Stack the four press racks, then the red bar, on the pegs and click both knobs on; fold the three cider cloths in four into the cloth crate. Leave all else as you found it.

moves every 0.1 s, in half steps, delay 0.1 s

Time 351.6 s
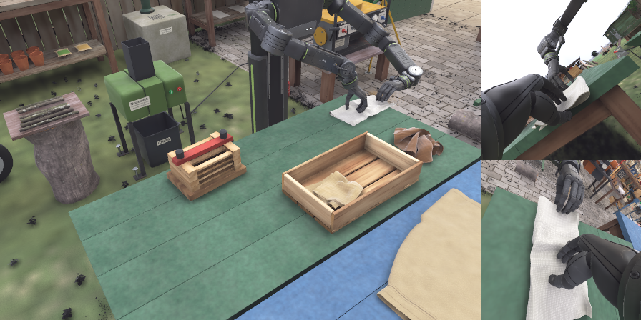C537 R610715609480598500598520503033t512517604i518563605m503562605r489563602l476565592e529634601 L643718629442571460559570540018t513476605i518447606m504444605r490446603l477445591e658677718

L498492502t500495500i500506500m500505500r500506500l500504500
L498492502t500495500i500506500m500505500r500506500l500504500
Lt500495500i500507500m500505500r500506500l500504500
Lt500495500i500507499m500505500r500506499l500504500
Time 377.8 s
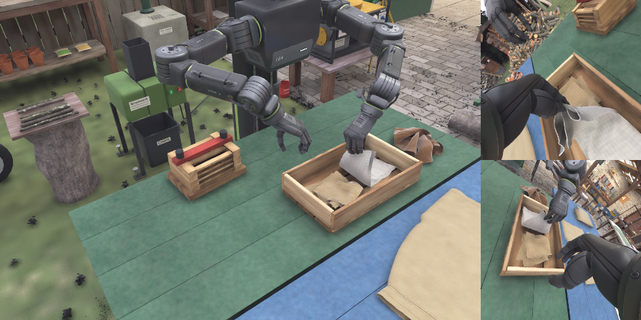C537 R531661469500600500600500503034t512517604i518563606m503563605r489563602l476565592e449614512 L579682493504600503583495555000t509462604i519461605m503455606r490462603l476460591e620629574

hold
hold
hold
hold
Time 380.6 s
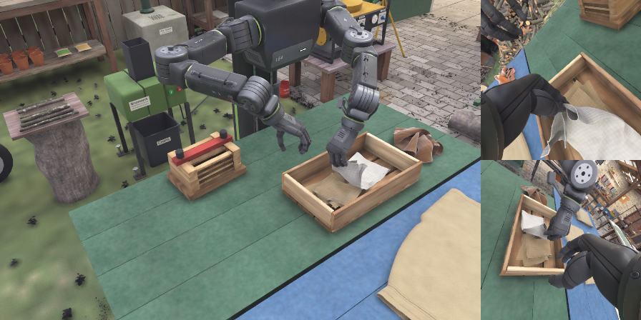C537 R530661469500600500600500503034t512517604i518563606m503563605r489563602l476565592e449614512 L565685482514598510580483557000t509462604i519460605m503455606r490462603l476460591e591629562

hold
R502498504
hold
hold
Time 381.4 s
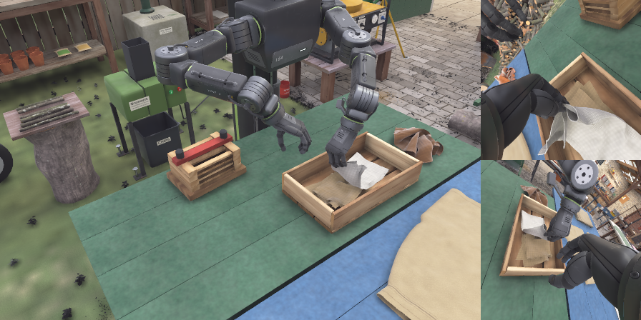C537 R531661469500600500600500503034t512517604i518563606m503563605r489563602l476565592e449614512 L565685482514598510580483557000t509462604i519460605m503455606r490462603l476460591e591629562

hold
L511494513498498504500
L523490521494498506500
L538486534491500512500e601498529
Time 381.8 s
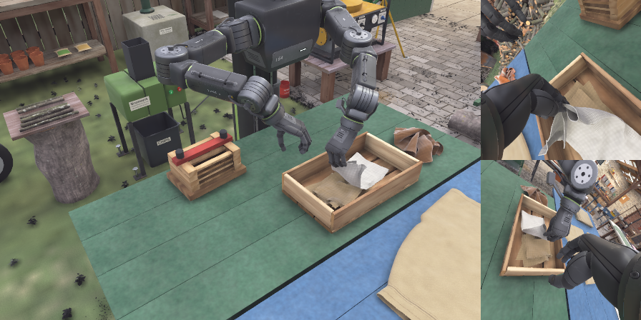C537 R530661469500600500600500503034t512517604i518563606m503563605r489563602l476565592e449614512 L566685483513599510580484558000t509462604i519460605m503455606r490462603l476460591e597629563

L550488542489500516500e610500539
L556492547487500519500
L556496549487500519500
L556502549485500521500
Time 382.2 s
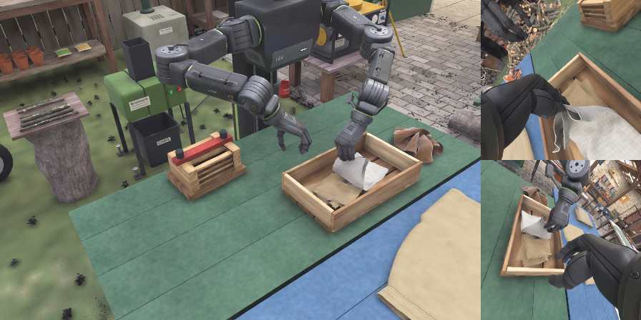C537 R531661469500600500600500503034t512517604i518563606m503563605r489563602l476565592e449614512 L574684489504600503581495559000t509462604i518461605m503455606r490462603l476460591e616630572

L556510549485500521500
L556516547485500521500
L554520545487500519500
L550524540489500518500
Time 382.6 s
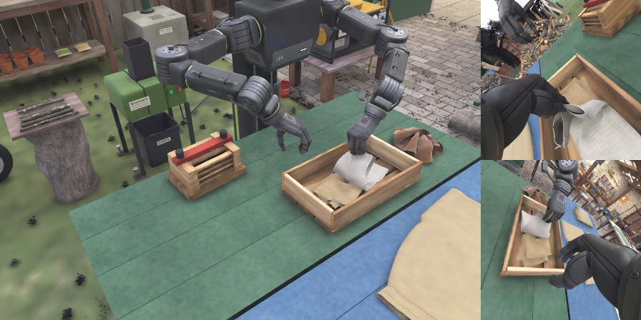C537 R531661469500600500600500503034t512517604i518563606m503563605r489563602l476565592e449614512 L583686497492599494581510558000t509462604i518461605m503456606r490462603l476460591e629637583

L544528536489500516500
L539528532491500514500e524534541
L533526526491500512500e516530533
L525522521494500510500e509526522
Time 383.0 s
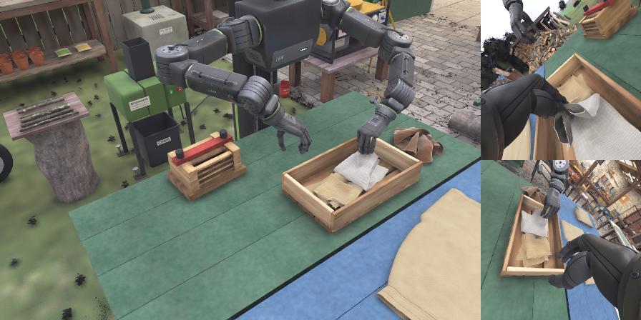C537 R531661469500600500600500503034t512517604i518563606m503563605r489563602l476565592e449614512 L590690502483598487579521557000t509462604i518461605m503456606r490462603l476460591e635643591

L517518515496500508500e503522518
L510510510
hold
hold
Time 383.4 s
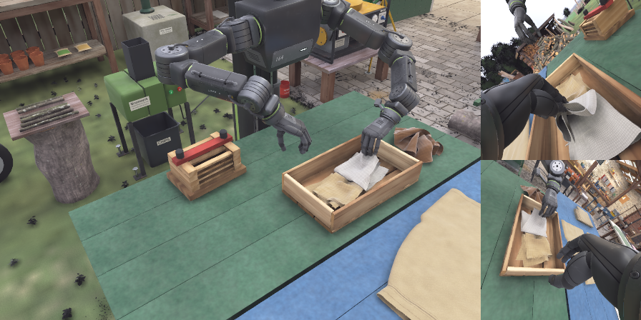C537 R531661469500600500600500503034t512517604i518563606m503563605r489563602l476565592e449614512 L593693504479597485578526557000t509462604i518461605m503456606r490462603l476460591e635646594

hold
hold
hold
L500498502
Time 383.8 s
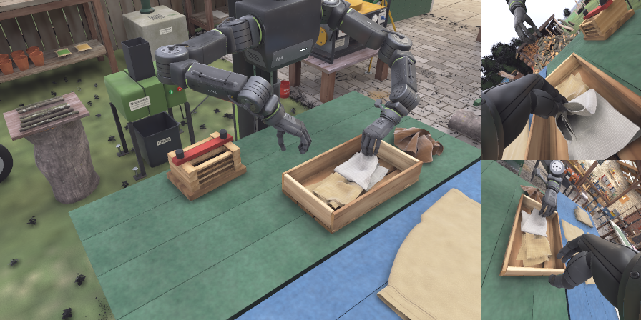C537 R531661469500600500600500503034t512517604i518563606m503563605r489563602l476565592e449614512 L593693504479597485578526557000t509462604i518461605m502456606r490462603l476460591e635646594

L500498500
hold
hold
hold
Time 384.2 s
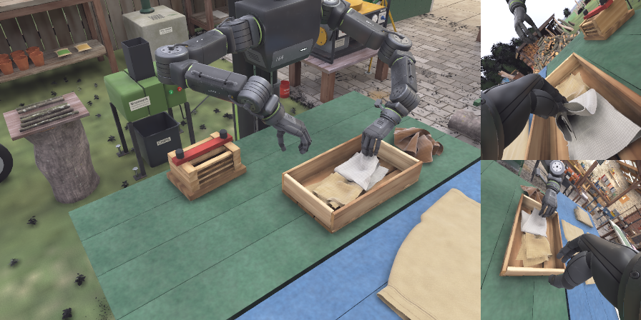C537 R531661469500600500600500503034t512517604i518563606m503563605r489563602l476565592e449614512 L593693504479597485578526557000t509462604i518461605m502455606r490462603l476460591e635646594

L508502500
L518508501500500498500
L530516499
L536520502502500496500
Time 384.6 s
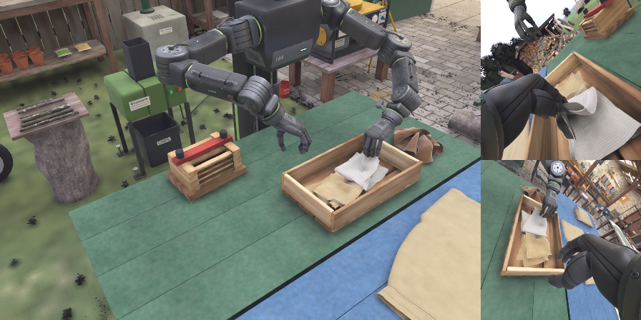C537 R531661469500600500600500503034t512517604i518563606m503563605r489563602l476565592e449614512 L595695503480597485579525557000t509462604i518461605m502455606r490462603l476460591e635646594

L534522504
L528524507502500496500
L523526513502500496500
L519528515502500496500
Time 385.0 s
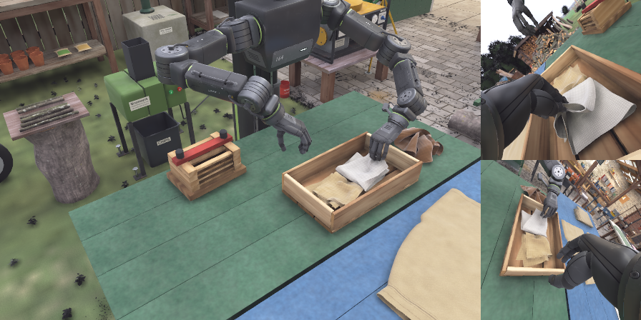C537 R531661469500600500600500503034t512517604i518563606m503563605r489563602l476565592e449614512 L601699504482597487579523557000t509462604i518461605m502455606r490462603l476460591e634648594

L515528517
L509526518502500498500
L505522520502500498500
L499518520
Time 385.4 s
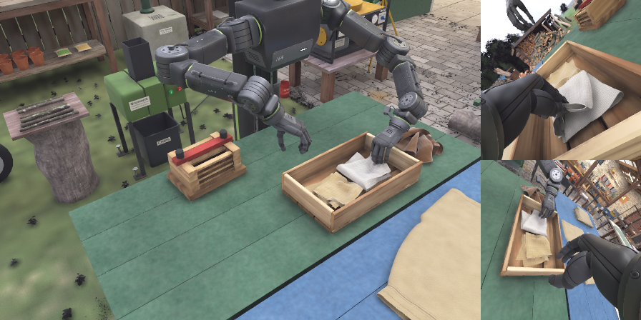C537 R531661469500600500600500503034t512517604i518563606m503563605r489563602l476565592e449614512 L603704507483598488579521557000t509462604i518461605m502455606r490462603l476460591e634650595

L495516520502500498500
L491512522
L491508520500500498500
L491504516
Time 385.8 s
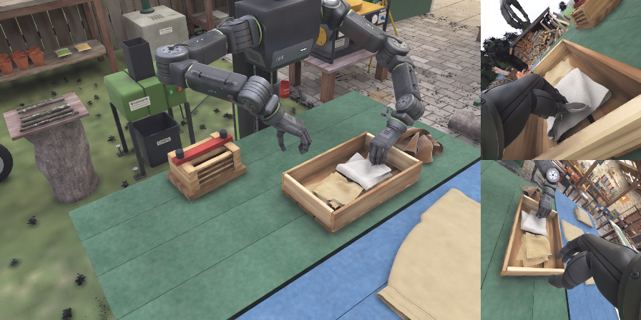C537 R531661469500600500600500503034t512517604i518563606m503563605r489563602l476565592e449614512 L602707510484598489580519557000t509462604i518461605m502455606r490462603l476460591e636651598

hold
hold
hold
L500500506502500498500
L500502510502500496500t514452456i494529479e504490496
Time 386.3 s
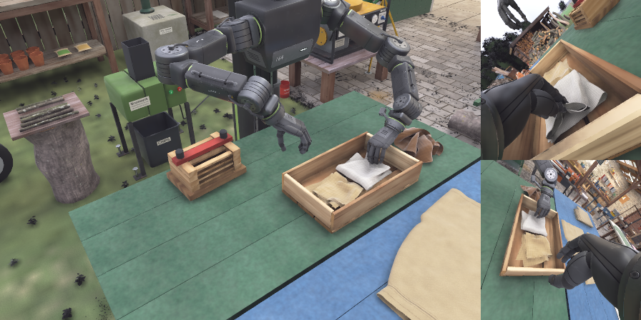C537 R531661469500600500600500503034t512517604i518563606m503563605r489563602l476565592e449614512 L601707511484598489580519557000t509462604i518461605m502455606r490462603l476460591e636651599

L499502512t510461472i496521487m502513492r500497500l500498501
L498500510t506481491i498509496m501507496r500496500l500497500
L500498508t504506500i500492500m501497498r500490500l501492500
L500496504t504503501i499495501m502502499r500496500l500496500
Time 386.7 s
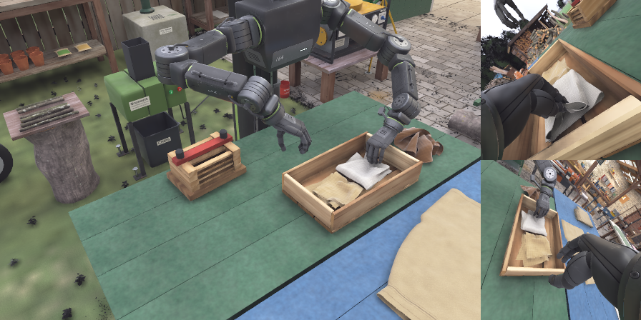C537 R531661469500600500600500503034t512517604i518563606m503563605r489563602l476565592e449614512 L601707512486598490580517558000t509462604i519460605m502455606r490459602l477458592e637650599

L502496504t505509501i499490501m502498499r500493500l501494500
L500494502t505507501i498494500m501500499r500498500l500497500
L500494504t504512500i498489499m501493499r500492500l500493500
L500494502t501512500i498484498m501486499r500490500l500491500
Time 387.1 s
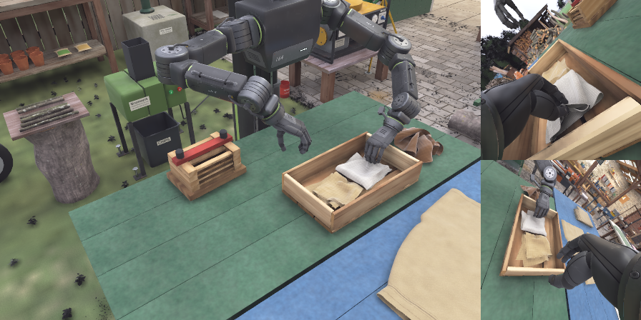C537 R531661469500600500600500503034t512517604i518563606m503563605r489563602l476565592e449614512 L601707512486598490580517558005t513470605i517451605m504452605r490452602l477451592e637649599

Lt499511500i499482498m501483499r500490500l500488500
Li499485498m500485499r500491500
Li500491499l500494500
L500498504t499501500i500496500l500497500
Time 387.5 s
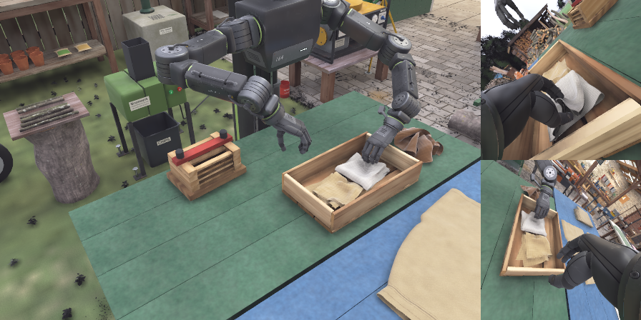C537 R531661469500600500600500503034t512517604i518563606m503563605r489563602l476565592e449614512 L601706512486598490580517558035t513482605i516433603m504435604r490441602l477439592e637649599

Li500500501m500499501
Li501503501m500501501
Li501505501m500503501
L500496502t500493499i501502501m500499501r500498500l500498500
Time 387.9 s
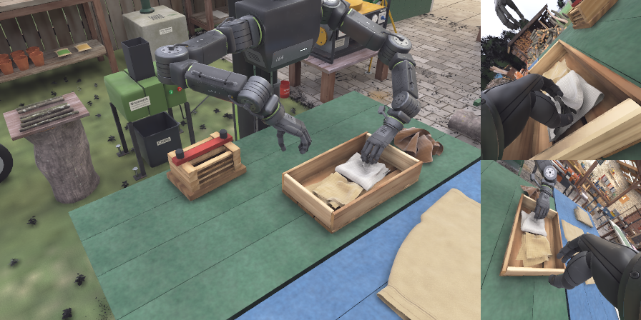C537 R531661469500600500600500503034t512517604i518563606m503563605r489563602l476565592e449614512 L601706512486598490580517558036t513482605i517433604m504434605r490439602l477437592e637649599

L502492502502500500500t502473491i500512499m500505499
L502484504502500498500t500501500i500504501m499504500r500499500l500499500
L504474506502500496500t500508501i500503501r500501500
L504464506502500496500t499511503i500497501m500500501l500501500
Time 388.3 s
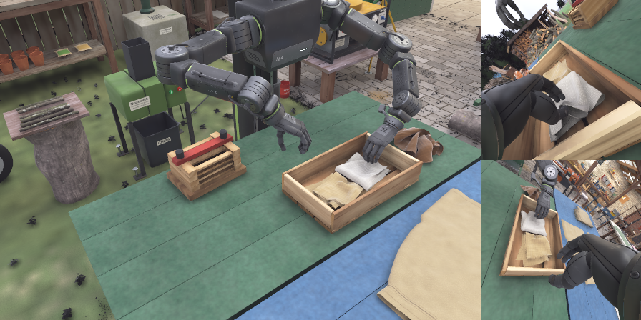C537 R531661469500600500600500503034t512517604i518563606m503563605r489563602l476565592e449614512 L601704512487599491580516558024t513475603i517439605m503438605r490438602l477436592e638648599

L504456506504498496500t500504501
L502450506504498494500t500503500m500500501
L502444506506496492500t500504500m500501500r500499500l500499500
L502440506506494492500t500504500m500501500
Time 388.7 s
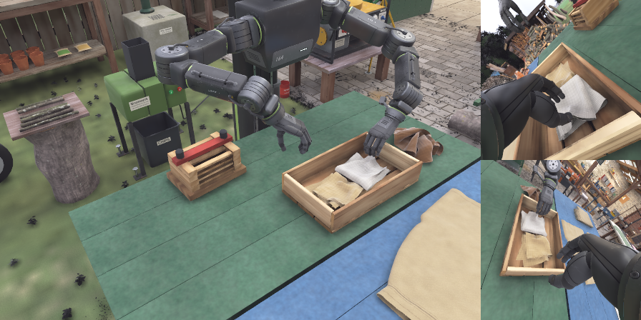C537 R531661469500600500600500503034t512517604i518563606m503563605r489563602l476565592e449614512 L602696513491599493580512559031t513481604i517437605m503437606r490438602l477437592e641642599

L502442506506494492500e512454497
L500446508504496494500e510456494
L500454506504496494500
L502466506
